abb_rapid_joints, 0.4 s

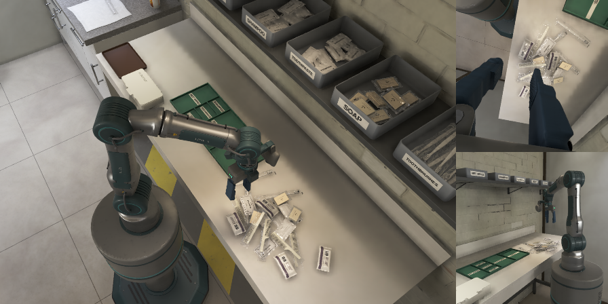R joints 37 -1 109 0 72 53, 354 -241 266, 0 0 -100, 100 0 0, 52. Torso joints 160. Base. Camera -77 -768 1422, 33 48 -81, 83 -56 0
MoveAbsJ [36.7,-1.1,109.0,0.2,71.8,53.2], vmax, fine, tool0;
g_MoveTo 52.0;
Set_torso [160.4];
Set_base [0.0,0.0,0.0];

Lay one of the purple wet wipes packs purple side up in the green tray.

MoveAbsJ [36.7,-1.2,108.4,0.2,72.4,53.2], vmax, fine, tool0;
Set_torso [117.0];
Set_base [0.0,-0.2,0.0];
